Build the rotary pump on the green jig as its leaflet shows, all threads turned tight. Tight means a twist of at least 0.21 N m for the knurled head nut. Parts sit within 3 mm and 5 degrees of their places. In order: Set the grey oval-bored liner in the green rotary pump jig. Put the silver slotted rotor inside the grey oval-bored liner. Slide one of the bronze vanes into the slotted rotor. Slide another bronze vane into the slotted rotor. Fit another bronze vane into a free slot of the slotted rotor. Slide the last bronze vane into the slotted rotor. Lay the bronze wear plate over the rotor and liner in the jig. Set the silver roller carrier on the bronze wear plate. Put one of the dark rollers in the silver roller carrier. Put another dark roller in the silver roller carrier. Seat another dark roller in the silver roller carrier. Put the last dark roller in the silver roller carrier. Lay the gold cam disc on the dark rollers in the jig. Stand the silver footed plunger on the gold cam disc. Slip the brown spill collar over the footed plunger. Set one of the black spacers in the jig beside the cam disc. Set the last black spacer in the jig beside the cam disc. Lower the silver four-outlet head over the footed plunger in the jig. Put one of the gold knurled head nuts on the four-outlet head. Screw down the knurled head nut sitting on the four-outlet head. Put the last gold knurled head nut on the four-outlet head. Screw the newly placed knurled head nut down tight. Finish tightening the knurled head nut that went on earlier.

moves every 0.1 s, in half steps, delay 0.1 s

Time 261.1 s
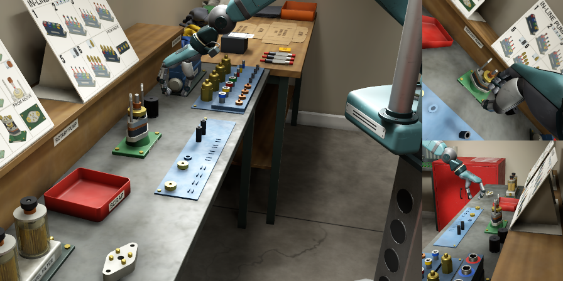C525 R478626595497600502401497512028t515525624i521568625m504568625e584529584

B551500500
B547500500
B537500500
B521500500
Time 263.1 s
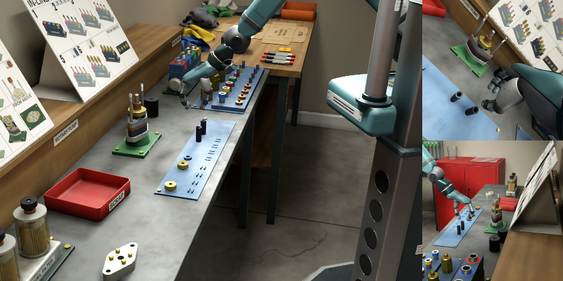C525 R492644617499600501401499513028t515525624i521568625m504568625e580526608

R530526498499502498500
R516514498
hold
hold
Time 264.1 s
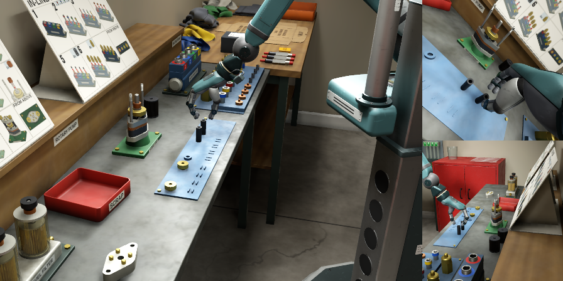C525 R498652616500600500401500514028t515525624i521568625m504568625e578528608

R500518500
R500514500500500500500
hold
hold
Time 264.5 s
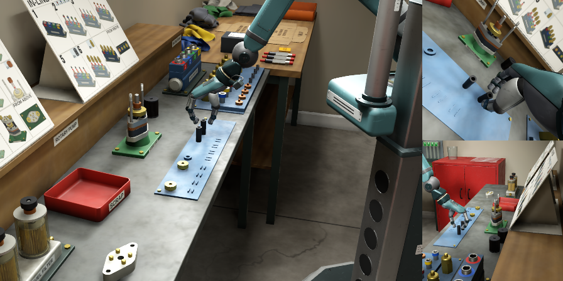C525 R498656616500600500401500514028t515525624i521568625m504568625e576530609

hold
Rt500511500i500489500m500489500
hold
Rt500505500i500495500m500499500
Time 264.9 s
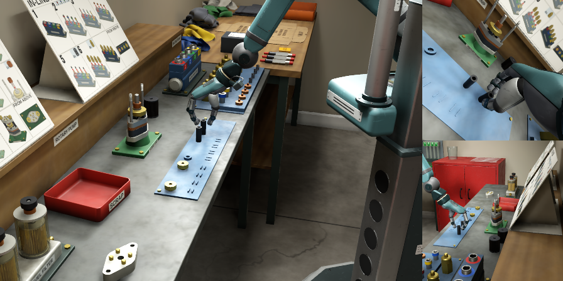C525 R498656616500600500401500514018t515530624i521563626m504563626e576530609

Rt500504499i500498499m500499499
Rt501509497i499495498m500497499
Rt501512496i499492497m500494498
Rt501508498i500495499m500496499
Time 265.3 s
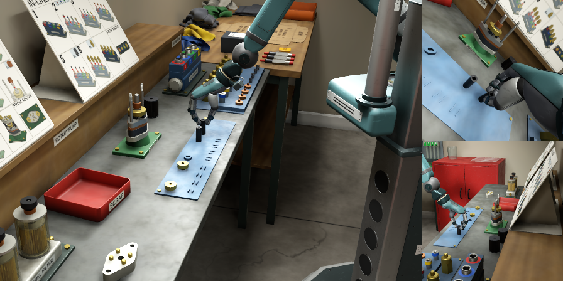C525 R498656616500600500401500514009t515535623i521559625m504560625e576530609

Ri500494499
R500498500t500508497i500494498m501496498
R500494500t500510497i499493498m501495498
R500484500
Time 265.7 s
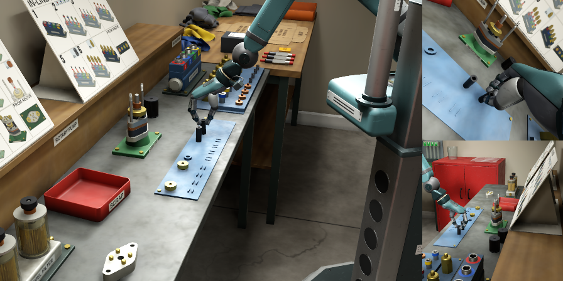C525 R498656616500600500401500514009t515535624i521558625m504559625e576530609

R500470500t501511497
R500452500
R500434500m500495498
R496418499t501512496i500493497m500494498
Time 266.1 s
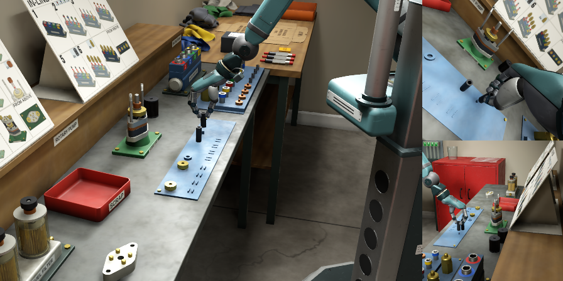C525 R498650616500600500401500514008t515535624i521558625m505559625e579527608

R487406498500498500500t501514496i500492497
R471404494
R458412491500496500500
R440422488500496500500
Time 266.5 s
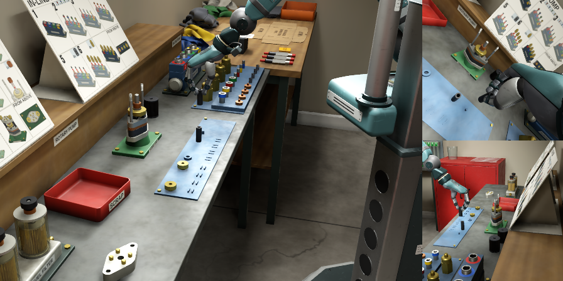C525 R494630615500600500401500513008t515536624i521557625m504559625e588519606

R427432483500496500500
R418444482500494500500
R413454481500494500500
R411462480500496500500
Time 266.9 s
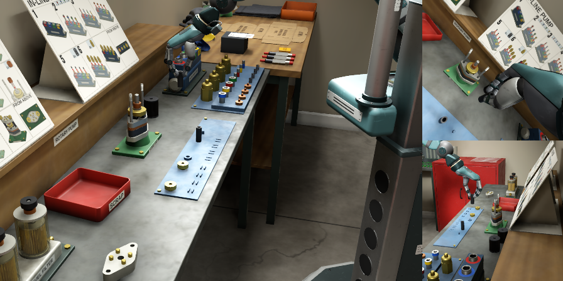C525 R478616612500600500400500509008t515536624i521557625m504559626e586521605

R411466480500496500500
R415474480501496502500
R427484483
R445498489501498502500t501513495m500493497
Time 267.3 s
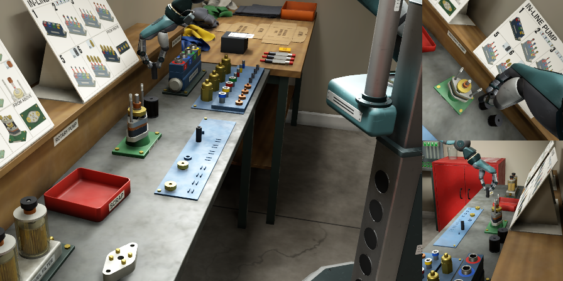C525 R460610607501600500400501506008t515536624i521557625m504559626e575531604

R466510491501498502500
R482514495
hold
hold
